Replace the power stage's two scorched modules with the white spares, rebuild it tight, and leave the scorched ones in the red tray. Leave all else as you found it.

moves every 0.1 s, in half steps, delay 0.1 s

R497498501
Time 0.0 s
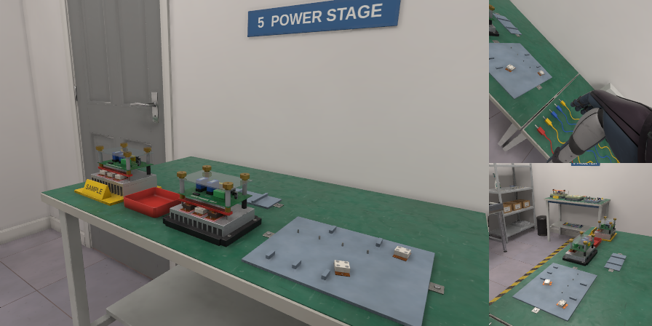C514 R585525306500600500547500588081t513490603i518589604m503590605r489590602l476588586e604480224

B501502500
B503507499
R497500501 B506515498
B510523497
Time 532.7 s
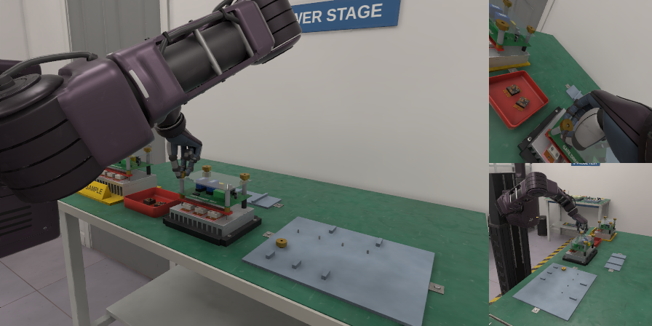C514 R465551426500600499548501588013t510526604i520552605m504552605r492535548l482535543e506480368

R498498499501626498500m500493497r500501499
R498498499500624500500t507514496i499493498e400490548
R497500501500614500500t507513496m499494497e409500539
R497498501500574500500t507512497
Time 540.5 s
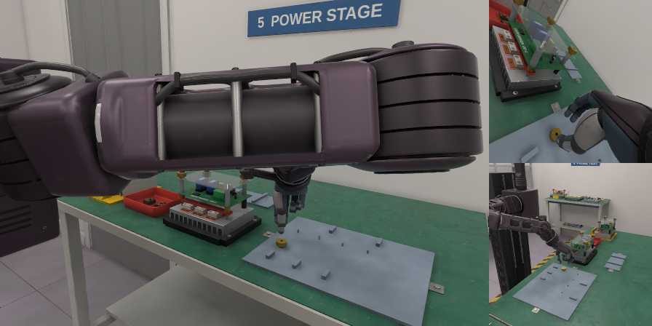C514 R521569396500600500509500600029t513518604i520560606m505560605r492534555l482533550e532505310

hold
hold
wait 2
R495514501
R491528499
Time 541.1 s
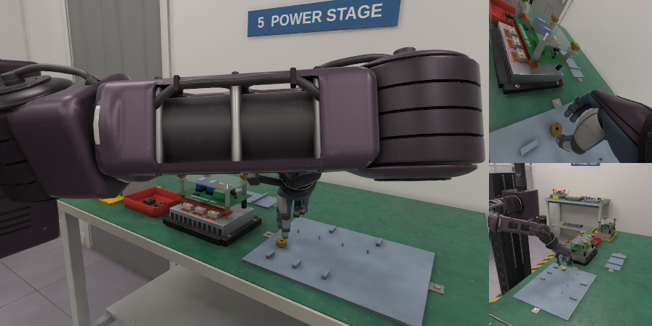C514 R522570395500600500506500600029t513518604i520560606m505560605r492534555l482533550e532506309

R491534499
R496528500
R497516501
R498506499
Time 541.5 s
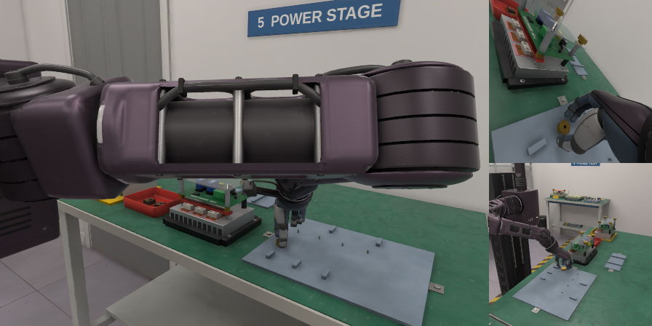C514 R521575395500600500506500600029t513518604i520560606m505560605r492534555l482533550e532508310

hold
Rt500504500i500494500m500495500
hold
Ri500494500m500495500
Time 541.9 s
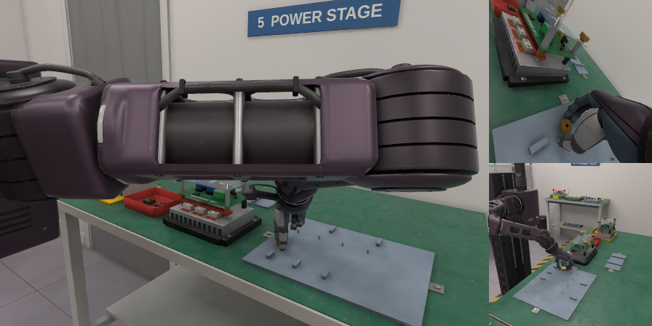C514 R521576395500600500506500600027t513519604i520559606m505559605r492534555l482533550e532509310

Rt500503501i500496500m500495500
Rt500503501i500497500
Rt500504500
Rt500504499i499497499m500498499
Rt500509497i499494498m500496498r500500499l500500498
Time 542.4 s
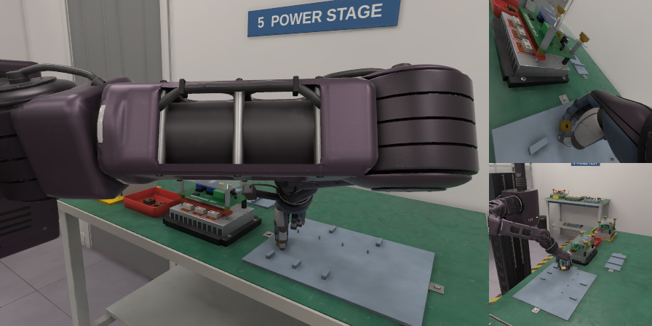C514 R521576395500600500506500600017t513523605i520553606m505553606r492534555l482533550e532509310

Rt501512496i499493498m500494497r500500498l501500498
R497500501t501513496i499493498m500494497
Rt501513496r500500498l501501498
Rt501513496m500494498r500500498l501500498
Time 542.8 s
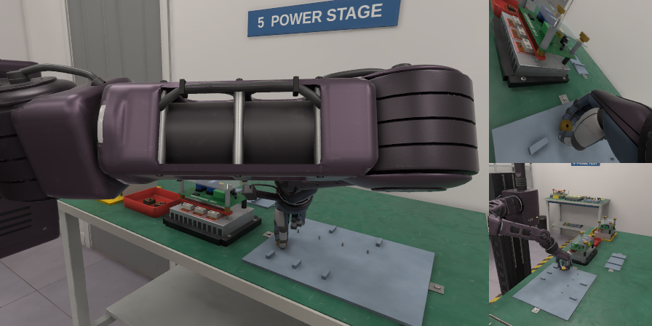C514 R521577395500600500506500600014t513525604i520551605m505552605r492534553l482533548e532509310

Rr500500498l500500498
Ri498493498r500500498l500500498
R497488501
R497470501m500493497r500500498l500500498
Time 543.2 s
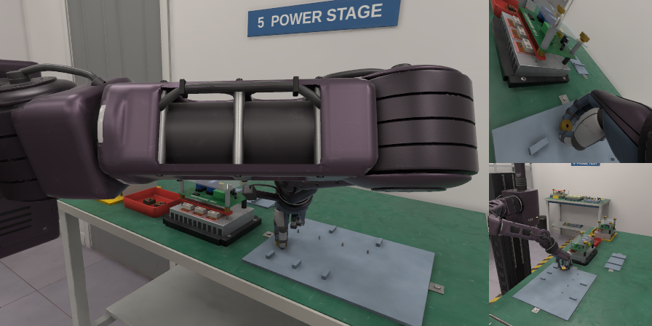C514 R521577395500600500506500600014t513525604i520552605m505552605r492534551l482533546e532509310

R488448505498502499500
R472432511498506499500i499492497r500500498l500501499
R453418521500510500500
R440412527500514500500e498456531
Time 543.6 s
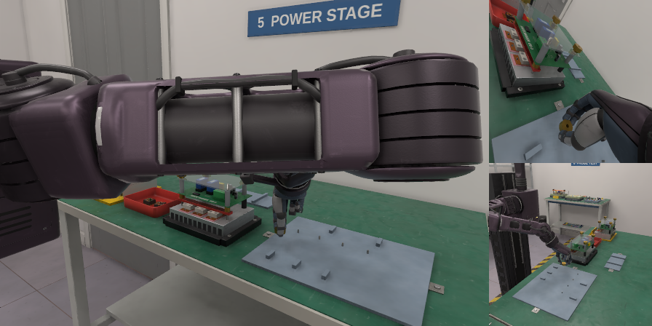C514 R520570395500600500507500600014t513525604i520552606m505552605r492534549l482533544e532506310

R431412531500514500500e496446542
R428418532500514500500i499494498r500501499l500501499
R426436531500512500500
R429458530500510500500
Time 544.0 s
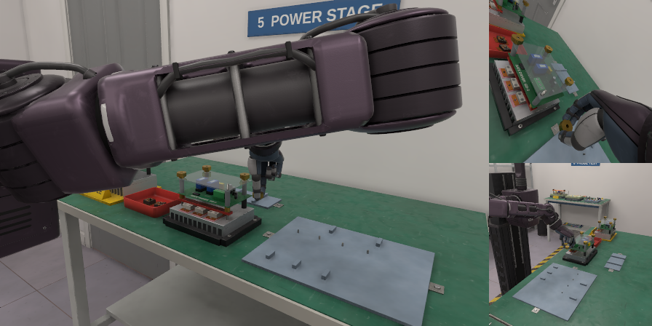C514 R507551401500600500517500599014t513525604i520551605m505552605r492534548l482534544e531497318

R438480526500508500500
R450496522500506500500r499501499
R466504515
hold
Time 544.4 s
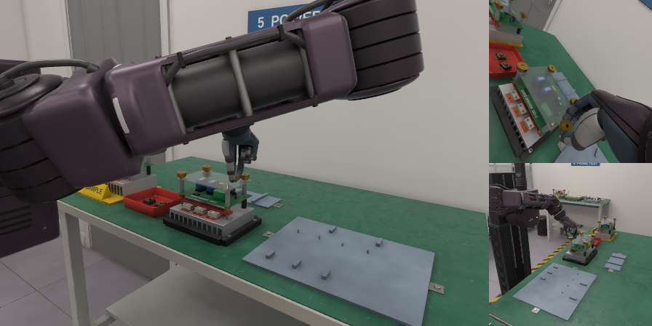C514 R495546406500600500523500597014t513525604i520551605m505552605r492535547l482535543e529491329

R495502501
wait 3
R497500501
hold
R496502502
R496502502
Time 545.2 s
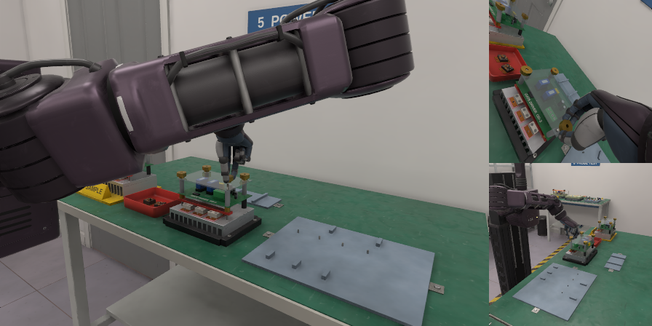C514 R493547407500600500523500597014t513525604i520551605m505552605r491536547l482535543e529491331

R497504501
R498504499
R498504499
R497504501
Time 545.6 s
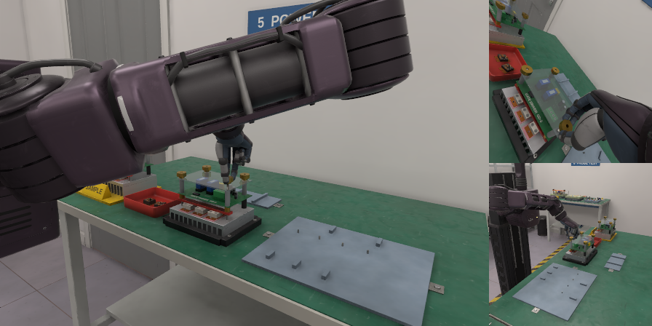C514 R493548408500600500523500597014t513525604i520551605m505552605r491536547l482535543e529491332

R497504501t502514496m499493497
R497506501
R498506499
R498506499
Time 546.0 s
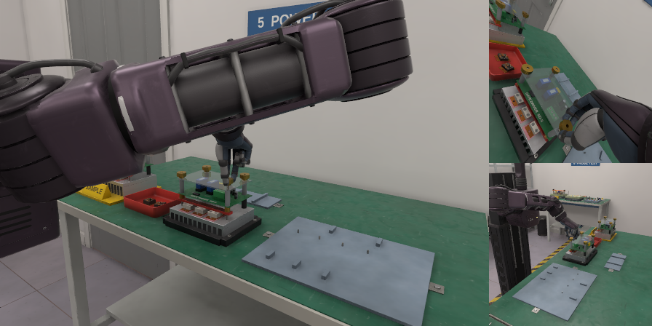C514 R493549408500600500523500597014t513525604i520551605m505552605r491536547l482535543e529492332

R498504499
R497502501
R497502501
hold
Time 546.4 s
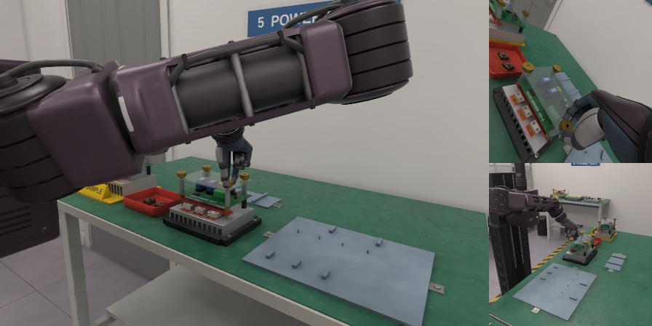C514 R493550407500600500523500597014t513525604i520551605m505552605r491536547l482535543e529493332

hold
hold
R498498499
R498500499500508500500
R498500499500544500500e489482531
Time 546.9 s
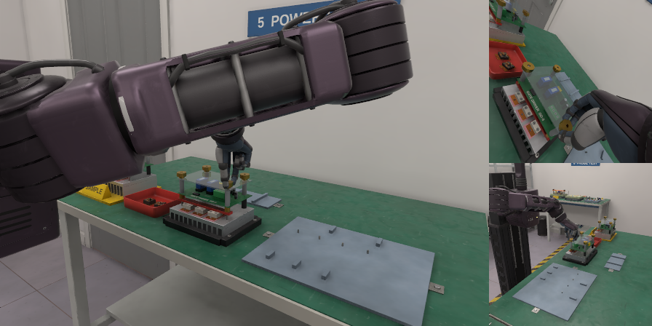C514 R493550407500600500523500597014t513525604i520552605m504552605r491536547l482535543e529493332

R497500498500584500500e466448568
R496500500500608500500e440412594
R497500501498614499500e408390604
R498500499498614499500e385388600
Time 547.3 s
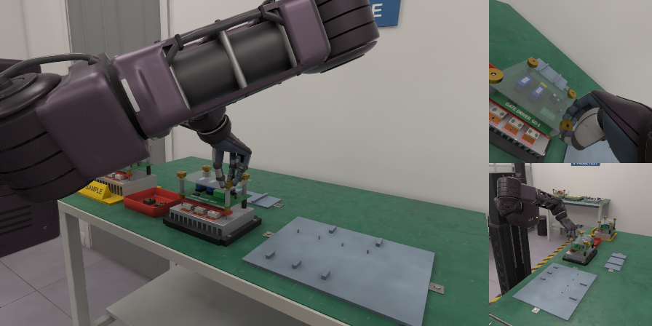C514 R493550407499600500571501571014t512526604i520552605m504552605r491536547l482535543e523484343

R498500499499614497500e372402591
R500498500501616498500e378430581
R500498500501608498500e403464566
R498498499500572500500t502513496i498492498m500495498
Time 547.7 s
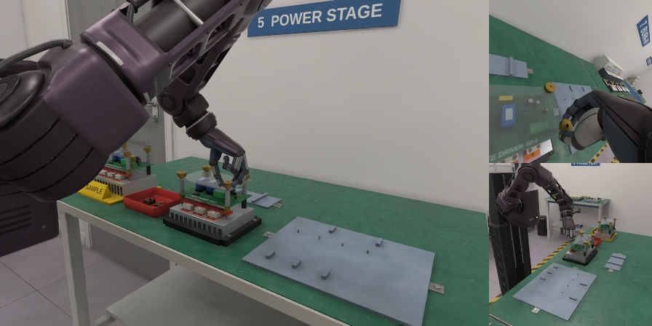C514 R493550407500600500599500511014t513525604i520552605m504551605r491536547l482535543e501465361

R498500499500530500500
hold
hold
R498500499500502500500t501510497i499495498m500496499
R498500499500496500500t500503499i500498499m500499499
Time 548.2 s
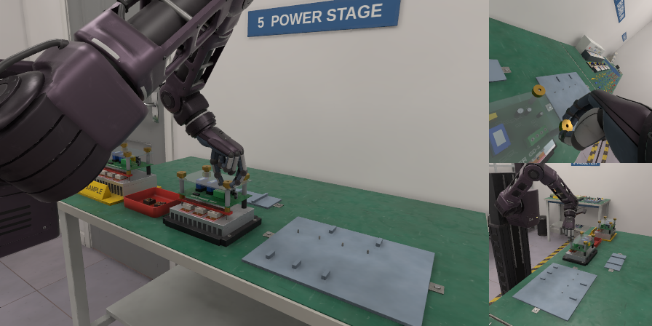C514 R493550407500600500598500479014t513525604i520551606m504551605r491536547l482535543e494464366

R500500500500458500500t500499500i500501500m500501500e507488481
R500498500500414500500t501503500i500498500m501500500r500498509l501498507
R498498499500388500500t501511498i499495499m501496499r500498507l501498506
R497500498498388499500t501519494i498491497m500492497r500500503l500499503e573512427
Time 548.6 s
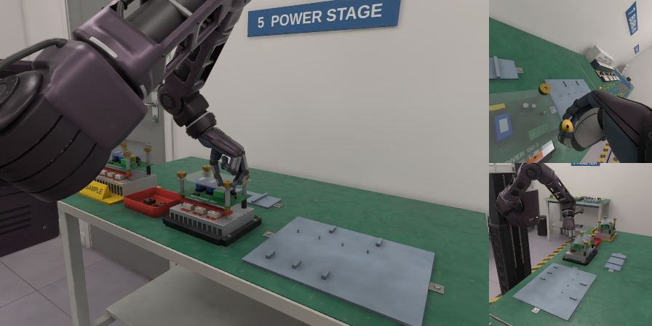C514 R493550408500600500600500505017t513523605i520552606m505552605r491535549l482534544e496462362

R498500499500424500500t500521492i498490496m500491496r500500498l500500498
R499500497500472500500t499517494i498491497m500492497
R498500499500534500500t498515495i499492497m500493497r500500498l501501498
R498500499500584500500r500500498l501501498e452492558
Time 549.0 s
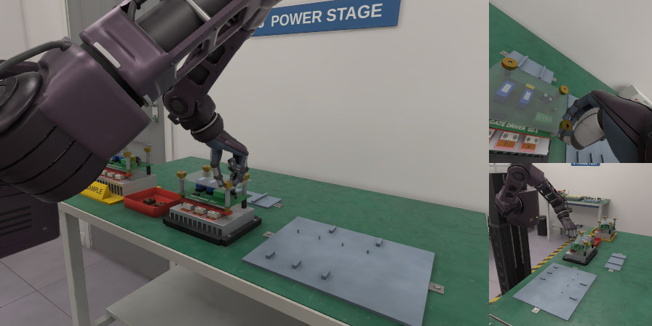C514 R493550407500600500584500554014t515525604i520551605m505552605r491534551l482533546e506464352

R500500500500614500500t498514496m499494498r500501498
R499500497498612499500t499509498i499496499m500496499l500500499e441502565
R499500497498578499500t501503499i500499500m500498499r500500501l500500501
R498498496501528498500t502500500i500502500m500501500
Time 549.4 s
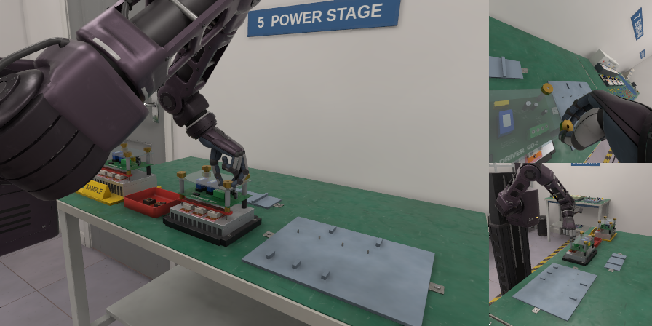C514 R493550408500600500600500494014t512525605i520550605m505552605r492535549l482534544e496464364

R499500497500466500500t501498500i500504500m500503500
R498500499500416500500t501496500i500505500m500505500e525484457
R498500499500390500500i500504500
R497498498500382500500e578514423
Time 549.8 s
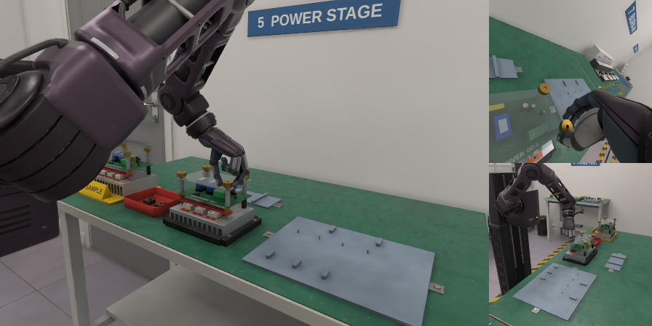C514 R493550407500600500600500504021t514521605i521554605m505555605r492534551l482534546e496463362

R497498498500382500500i500503500r500500502l500500501e618558407
R497500501502382501500t499500500l500499502e633598393
R500500500502384501500i499501500l500499503e611606391
R500500500500386500500r500500502l501499502e582596397
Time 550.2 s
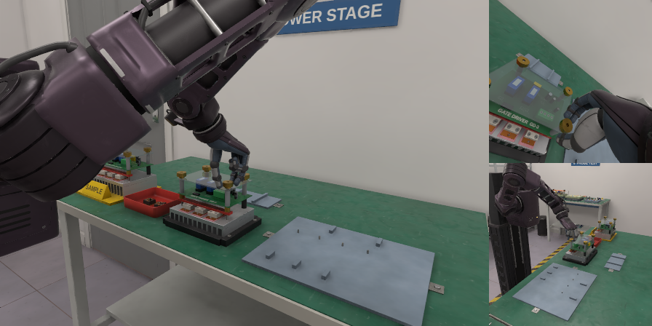C514 R493550407500600499567500574026t514520605i521558605m506558605r492534552l482534547e515472345

R500498500500392500500
R497500501500398500500r500500502l500500502
R499498502502404501500l500500501e514524464
R498498503502410501500e520546477
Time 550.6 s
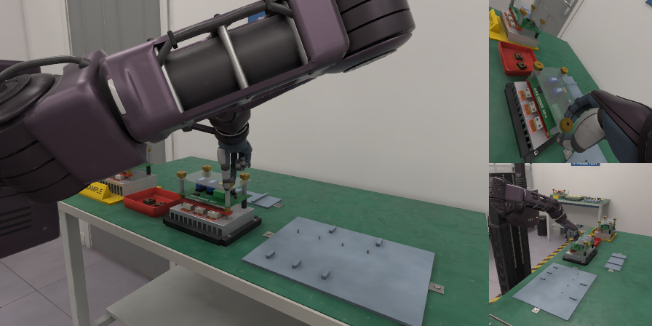C514 R493550407500600499500501600026t513520605i520558605m506558605r492534554l482533549e527485330

R501498503502410501500r500500501e525576494
R500500500500402500500e521586515
R498500499500392500500t500505500i500496500m500495500
R496500500500384500500t500506500
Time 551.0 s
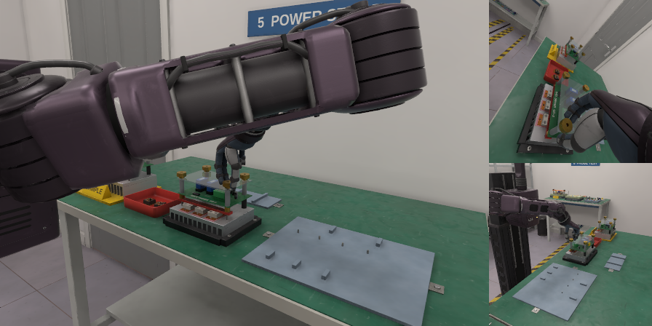C514 R493550407500600500449500586026t513520605i520558605m506558605r492534555l482533550e530497328

R495498501500386500500i500495500m500495500
R496498500500418500500t500501500i500499500m500499500
R497500498500464500500t500507498i500497499m500497499r500500499l500500499
R498500496501528498500t501515495i499494498m500494497r500500497l501500498e504488477
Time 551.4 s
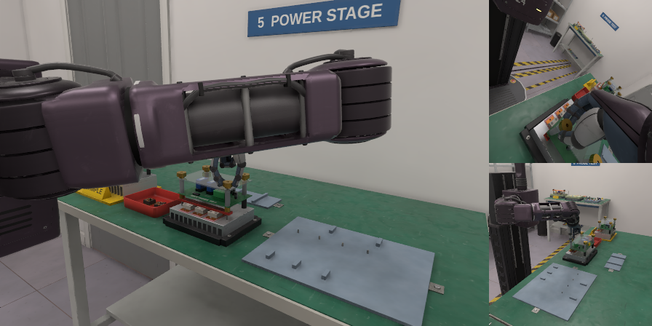C514 R493550408500600500403500524017t513524605i520555606m505553605r492534555l482533550e529504340

R499500497501578498500t500510497i499495499m500496498
R499498497501608498500t501511497i499495499m500495498r500500498l501500498
R498498499500614500500t502512496i499493498m499493497r500500498l501500498e503458437
R497498501502608501500t503514495i499492497m499491496r500500498
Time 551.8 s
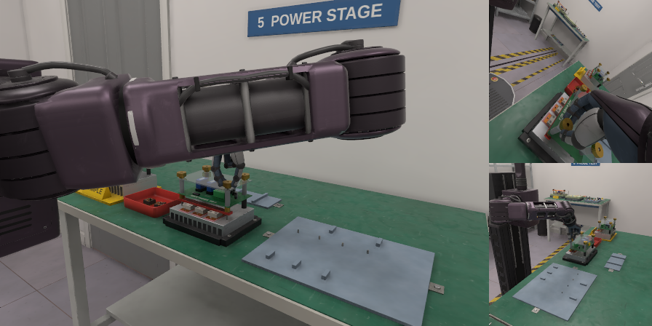C514 R493550407501600499419501559015t512527604i520555605m506554605r492534553l483533548e531502333

R496498500503600499500t503516494i498491497m499490496r500500498l500500498
R496498500503596499500m500492497r500500498l500500498
R497498501502600501500r500500498e496488511
R497498501502606501500r500500498l500501499
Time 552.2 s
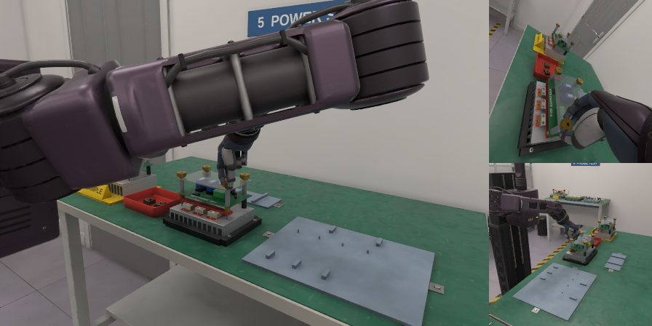C514 R493550407501600499475501597013t513527604i520554605m504553605r492534550l483533545e530493327

R497498501502612501500e485480561
R496498502502614501500e461440586
R496498502500616500500e434404600
R498498503500616500500i499491497r500501499l500501499e406388605
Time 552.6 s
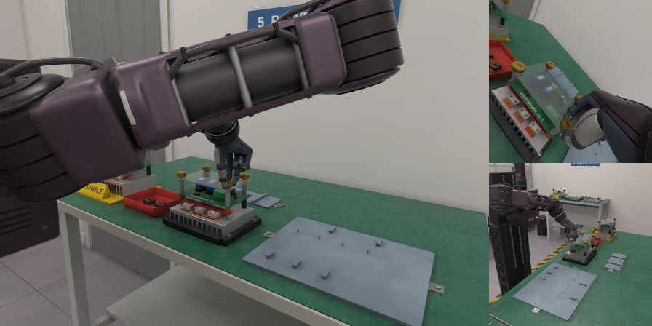C514 R493550407500600500547501588014t513527604i520554605m505552605r492534549l482534544e526488338

R499498502498618499500e382388602
R500498500499618497500e366402593
R502498501499618497500e385440581
R500498500501608498500t502517494r499501499e407468563
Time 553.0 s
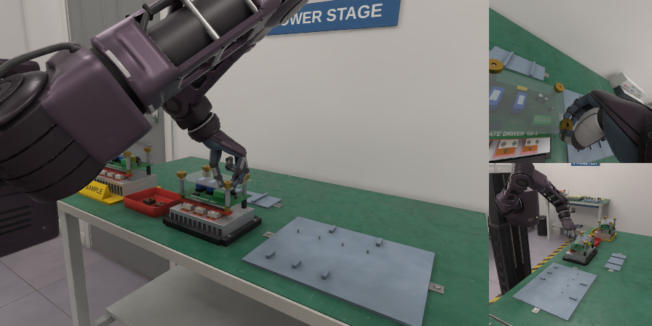C514 R493550407500600500595500530013t513527604i520553605m505552604r492535548l482534543e505467357

R500498500502572501500
hold
hold
hold
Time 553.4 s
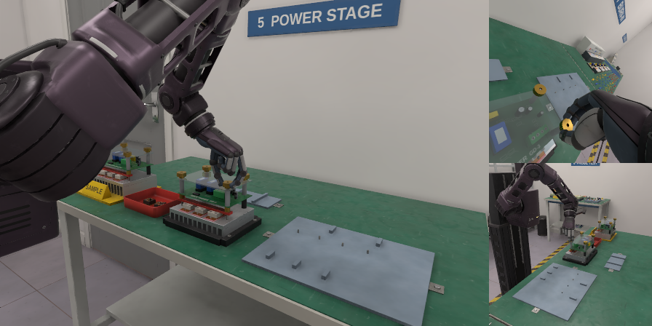C514 R493550407501600500598499481013t512526604i520553605m505552605r491535547l482535543e493464366

R498500499500500500500
hold
hold
hold
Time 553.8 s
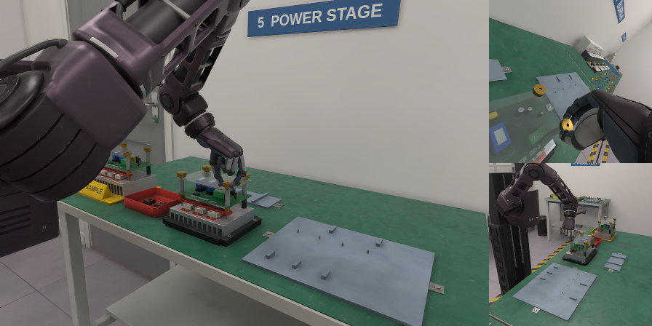C514 R493550407501600500598499480013t512526604i520553605m505552605r491535547l482535543e493464366

R498500499500500500500
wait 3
R500498500499502502500t503516494m500494497r500501500
R500498500499496502500t501507498i499497499m500497499
R500498500499458502500t500499500i500501500m500501500r500499500
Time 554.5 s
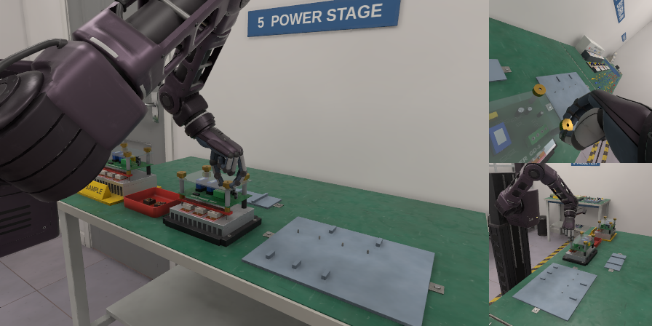C514 R493550407501600500598499479013t512526604i520553605m505552604r491536547l482535543e493464366

R500498500500412500500t500498500i500503500m500503500r500499500
R498498499500384500500t500497500i500504500m500504500
R497500498500376500500i500502500e591526417
R496500500499378502500e626572400
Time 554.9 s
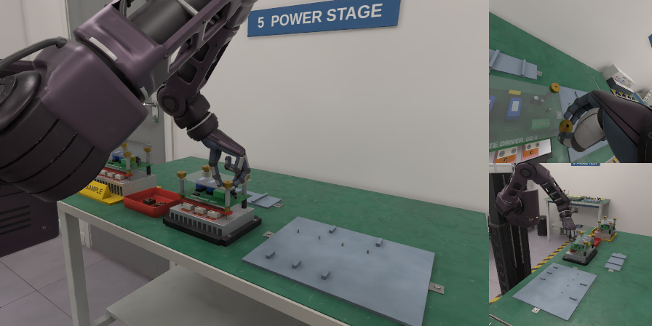C514 R493550407500600500593500537021t513522604i520556605m505555605r491535547l482535543e499462359

R497500501502378501500t500499500m500502500r500500501l500499502e636608388
R502500501502376501500i500501500r500499503l500498502e608606385
R501500498500378500500t500499500r500499503l501498502e572586398
R498498499500392500500t500499500l501499502
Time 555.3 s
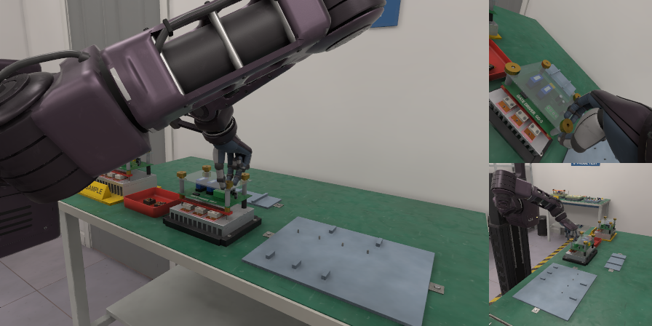C514 R493550407500600499536501593023t512522604i520557605m505557605r491534549l482533545e522479339

R497498501500404500500r500500502l500501503
R499500502502412501500i500501501m501501501l500501503e514528473
R499500502502414501500r500500502e520556486
R499500502500414500500e525580496
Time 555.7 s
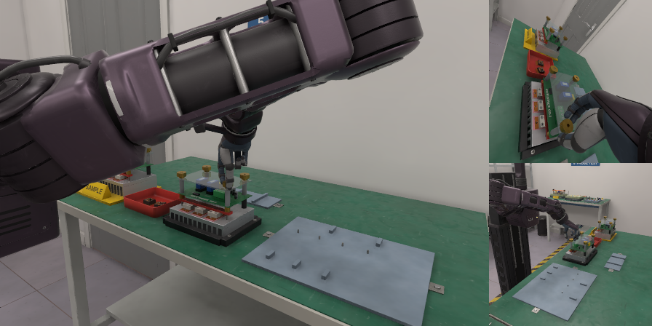C514 R493550407501600499479501598024t512521604i520558605m505558605r492534552l482533548e527486328

R499500502500406500500r500500502l500500501e520590517
R497500501500394500500l500500501
R496500500500382500500t500504501i500494500m500494500r500500502
R496498500500376500500l501500501
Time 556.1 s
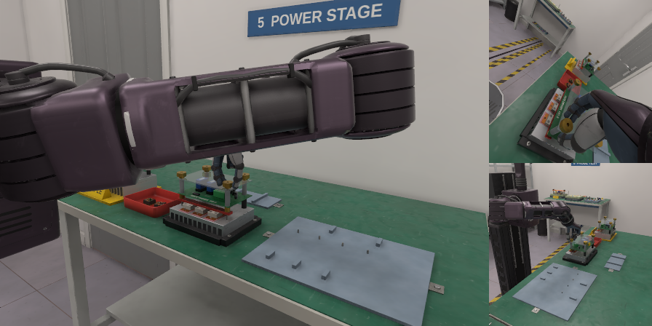C514 R493550407501600499419501559025t512521604i520558606m506558606r492534554l482533549e531501331

R496498500502392501500t500505500i500495499m500494499e481510579
R497500501500432500500i500497499m500498499
R498498499500488500500t501511496i499494498m499495498r500500499l500500499
R499500497499554497500t501518493i498491497m499493496r500500497l500500498
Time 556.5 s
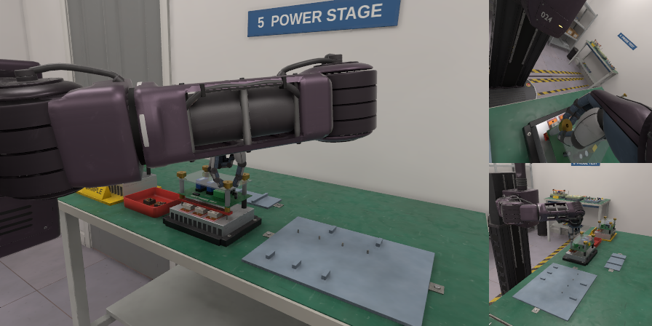C514 R493550408500600500400500503016t513524605i520553605m506553605r492534555l482533550e528505345

R499500497501600498500t501517494m500493497e519482421
R498498499501622498500t501513496m500494498r500500498l501500498
R497498501502620501500t502515495i498491497m500493497r500500498l501500498
R497498501502610501500t503517494i498490497m500491496r500500498
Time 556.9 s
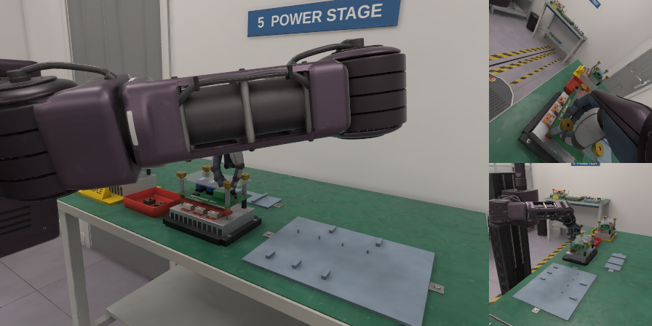C514 R493550407501600499415501553014t512526604i520553605m505553605r492534552l482533548e531502334

R498498499502600501500t503518493i498489496r500500498l500500498e493452468
R497498501500596500500r500500498l500500498
R496498500500596500500r500500498e488456509
R497498501500598500500r500501498l500500498
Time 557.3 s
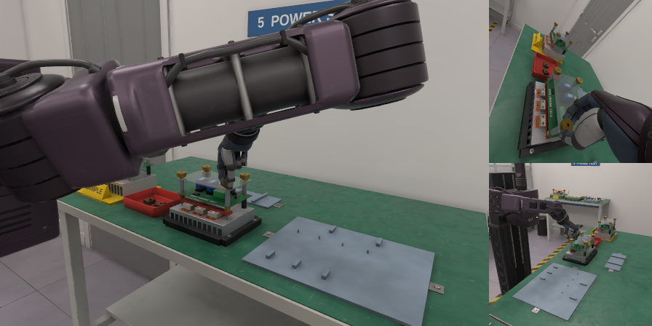C514 R493550407500600499478501597013t512526604i520552605m505552605r492534550l482533545e530494327

R497498501500608500500
R497498501501618498500e473466577
R497498501503624499500e446432598
R497498501501624498500t503518494r500501499l500501499e412398610
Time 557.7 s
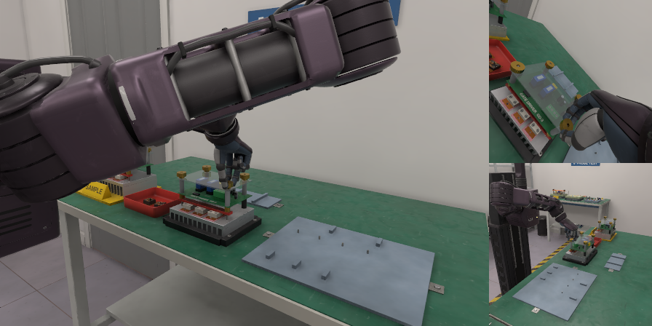C514 R493550407500600499549501587013t512527604i520553605m505552605r492535548l482533544e527488336

R497498501500624500500e384388610
R497498501498626499500e363396602
R498498499501628498500e374430588
R498498499501616498500t502513496i499493498m500494498l500501500e404468569
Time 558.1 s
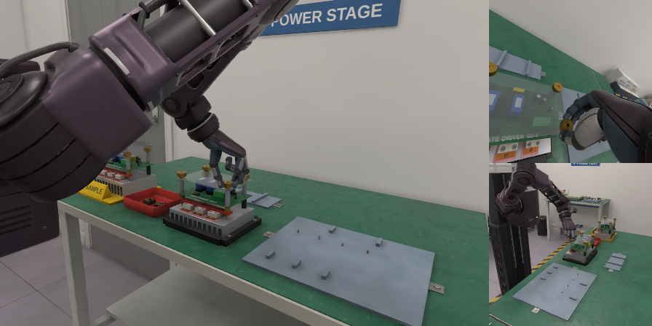C514 R493550407500600500597500523013t512526604i520552605m505552604r492535547l482534543e507468357

R498498499500576500500t500504499i500498499m500498499l500501500
R498498499500522500500t500499500i500501500m500501500l500499500
R500498500500456500500t500497500i500503500m500503500l500499500e509488480
R498498499500408500500t501497500i499504500m500504500
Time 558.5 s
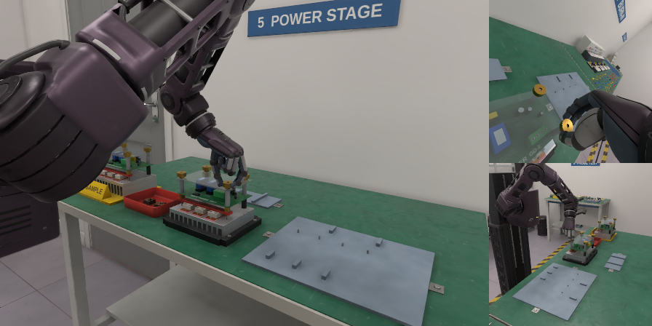C514 R493550407500600500598500483017t512524604i521554605m506553605r492536547l482534543e494465366

R497498498500382500500
R497500498499376502500t500499500e590524414
R496500500499376502500t500499500i500501500m500501500r500499502l500500502e622568400
R497500501500378500500m500501500r500499505l501499502e632604387
